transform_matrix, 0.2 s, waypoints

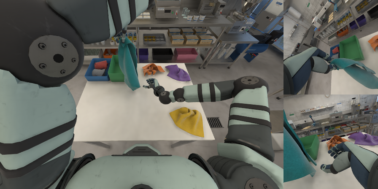R 546 -32 917, 41 77 -49, 88 -48 0, 40, tips 13 13 104, 18 66 105, 3 66 105, -11 66 102. L 561 84 1200, -1 0 -100, -81 -59 0, 1, tips 9 -31 105, 18 -44 106, 6 -46 106, -11 -40 103. Base. Head 0 56. Camera 126 -1 1411, 56 0 -83, 0 -100 0
right matrix: 0.238 0.879 0.413 0.546 0.433 -0.476 0.765 -0.032 0.869 -0.004 -0.494 0.917; gripper: 0.040; thumb: 0.013 0.013 0.104; index: 0.018 0.066 0.105; middle: 0.003 0.066 0.105; ring: -0.011 0.066 0.102
left matrix: 0.588 -0.809 -0.007 0.561 -0.809 -0.588 0.005 0.084 -0.008 0.003 -1.000 1.200; gripper: 0.001; thumb: 0.009 -0.031 0.105; index: 0.018 -0.044 0.106; middle: 0.006 -0.046 0.106; ring: -0.011 -0.040 0.103
base: 0.000 0.000 0.000
head: 0.000 0.978

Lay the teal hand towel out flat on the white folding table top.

right matrix: 0.249 0.868 0.429 0.547 0.431 -0.496 0.754 -0.028 0.867 -0.003 -0.498 0.915; gripper: 0.041; thumb: 0.012 0.012 0.105; index: 0.018 0.066 0.106; ring: -0.011 0.067 0.102
left matrix: 0.588 -0.809 -0.007 0.561 -0.809 -0.588 0.004 0.084 -0.007 0.003 -1.000 1.200; gripper: 0.000; thumb: 0.018 -0.070 0.082; index: 0.016 -0.022 0.093; middle: 0.004 -0.032 0.099; ring: -0.010 -0.039 0.102
